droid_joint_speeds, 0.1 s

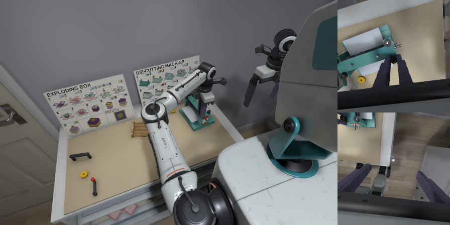R joints 122 51 -95 112 -63 101 -119, 380 -220 256, 0 0 -100, 2 -100 0, 128. L joints 92 5 -85 70 90 -96 151, 503 -11 120, -1 0 -100, -100 7 1, 17. Torso joints 352. Base. Camera -36 302 784, 67 -17 -73, -31 -95 -6

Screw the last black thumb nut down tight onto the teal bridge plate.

[-0.01, 0.00, 0.00, 0.01, -0.01, -0.01, 0.01, 0.00, 0.00, 0.04, -0.03, 0.08, 0.00, 0.06, -2.03, 1.00, 0.006, 0.000, 0.000, 0.00]
